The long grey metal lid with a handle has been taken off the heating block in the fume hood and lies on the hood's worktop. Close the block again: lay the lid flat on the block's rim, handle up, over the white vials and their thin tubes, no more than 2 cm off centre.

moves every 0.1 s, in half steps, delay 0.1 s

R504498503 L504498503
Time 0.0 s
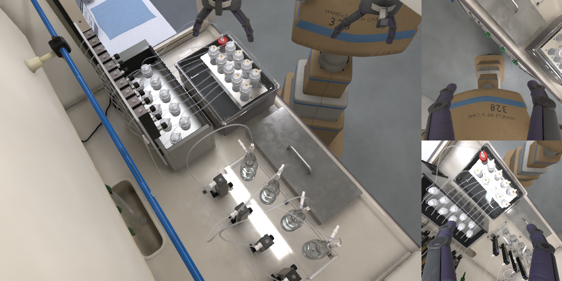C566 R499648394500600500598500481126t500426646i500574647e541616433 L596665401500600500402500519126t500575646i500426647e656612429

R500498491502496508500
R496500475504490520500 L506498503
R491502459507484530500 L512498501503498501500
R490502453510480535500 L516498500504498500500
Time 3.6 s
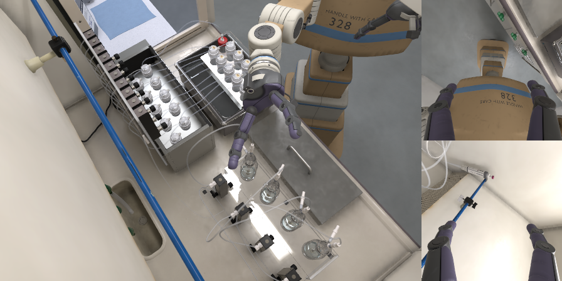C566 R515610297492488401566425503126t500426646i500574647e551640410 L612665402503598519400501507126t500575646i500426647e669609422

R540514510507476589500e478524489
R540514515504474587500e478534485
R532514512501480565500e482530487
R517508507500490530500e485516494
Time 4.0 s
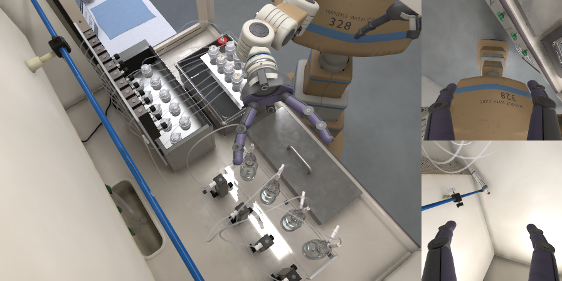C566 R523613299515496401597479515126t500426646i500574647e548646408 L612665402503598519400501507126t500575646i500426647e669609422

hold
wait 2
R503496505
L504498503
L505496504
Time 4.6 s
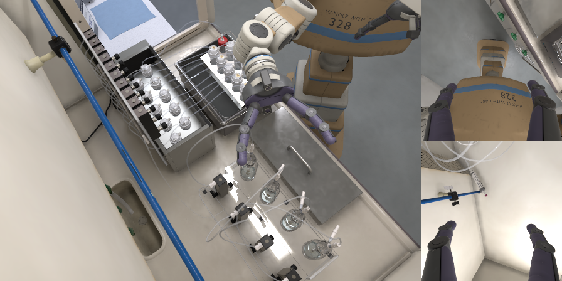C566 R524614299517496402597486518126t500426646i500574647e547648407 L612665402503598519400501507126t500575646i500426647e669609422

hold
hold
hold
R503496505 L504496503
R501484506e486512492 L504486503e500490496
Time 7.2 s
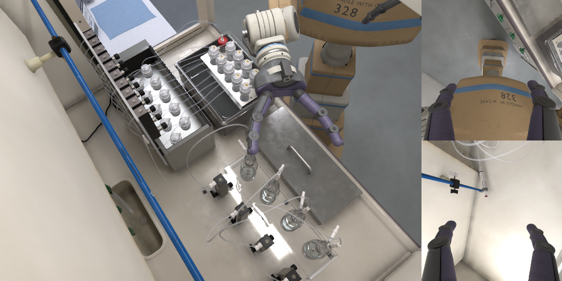C566 R529613300514507401595526515126t500426646i500574647e538655403 L613651402503598519400501507126t500575646i500426647e670595424

R544592515514504581500
R544594517517504577500
R544590522519506569500
R544592526522508565500
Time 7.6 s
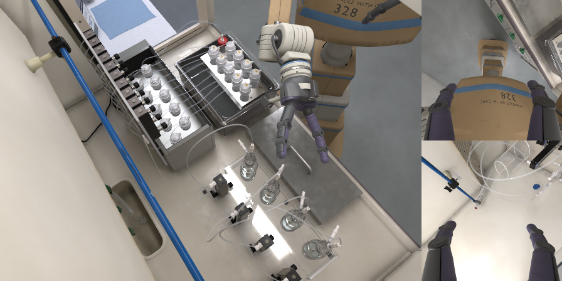C566 R538633302502521402566573517126t500426646i500574647e537670404 L613651402503598519400501507126t500575646i500426647e670595424

R544590531521512555500
R544588535521516548500
R543586538523518542500
R543588542525518541500
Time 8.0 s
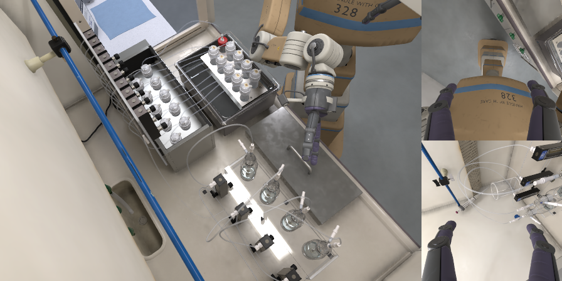C566 R546654309481532407532591525126t500426646i500574647e532678406 L613651402503598519400501507126t500575646i500426647e670595424

R541590542525518546500
R538590541528514551500
R534590538534510559500
R532592537540508565500
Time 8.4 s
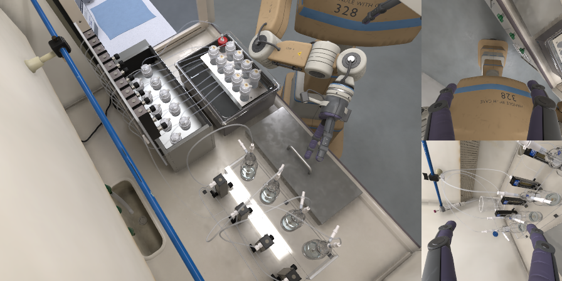C566 R554674318457537418504592540126t500426646i500574647e533679406 L613651402503598519400501507126t500575646i500426647e670595424

R529594537544504569500
R527596538548502572500
R525592537550500566500
R524592539550500559500
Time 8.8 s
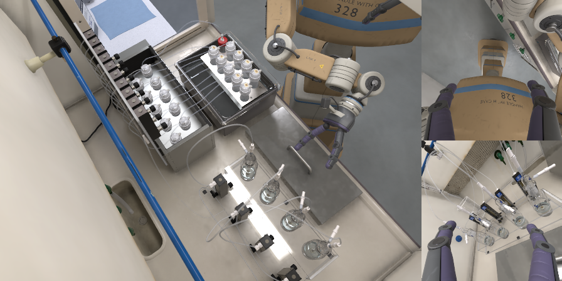C566 R559695325435533431463566566126t500426646i500574647e545681405 L613651402503598519400501507126t500575646i500426647e670595424

R522582540545500546500
R519572540540500535500
R516562537532498526500e530526513
R513558536527498520500e523526513
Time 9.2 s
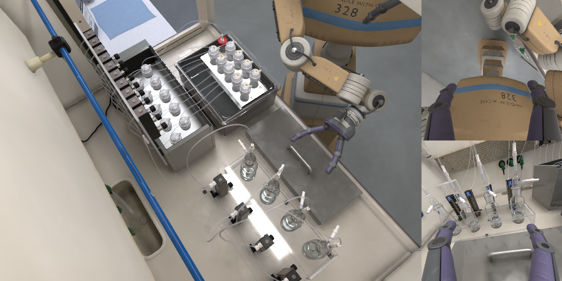C566 R564713334424528441446523581126t500426646i500574647e557687407 L613651402503598519400501507126t500575646i500426647e670595424

R513552536522500515500e524524514
R511544533518500513500e521520514
R508526523511500508500e513512507
R503508510
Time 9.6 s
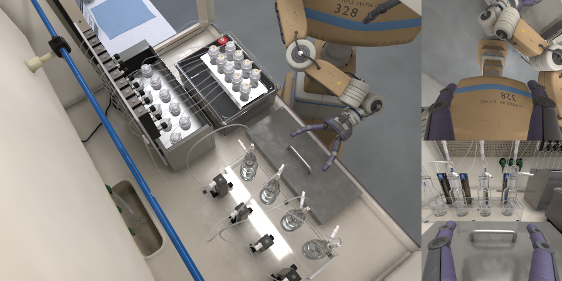C566 R566725341421527445443502582126t500426646i500574647e561693410 L613651402503598519400501507126t500575646i500426647e670595424

hold
hold
hold
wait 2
R498494505
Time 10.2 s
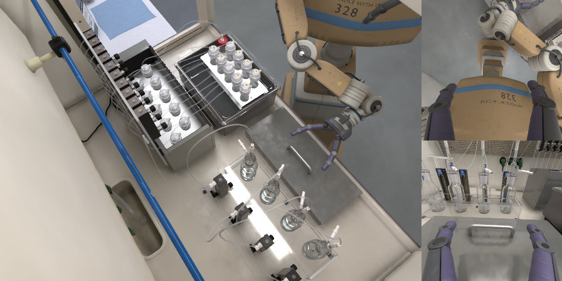C566 R567727342421527446444500583126t500426646i500574647e562694411 L613651402503598519400501507126t500575646i500426647e670595424

hold
hold
hold
R493516499
R485534494
